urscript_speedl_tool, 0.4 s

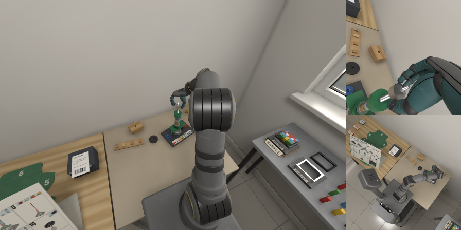R 26 510 531, -3 100 -1, -89 -2 46, 33, tips 13 16 104, 18 62 105, 3 62 105. Base. Camera 749, 0 74 67, 100 0 0

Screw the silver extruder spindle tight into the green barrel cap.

speedl(in_tool([0.001, -0.001, -0.001, 0.03, 0.06, -1.89]), a=5)
rq_move(152)
set_thumb([0.000, 0.000, 0.000])
set_index([0.000, 0.000, 0.000])
set_middle([0.000, 0.000, 0.000])
set_base([0.000, 0.000, 0.000])
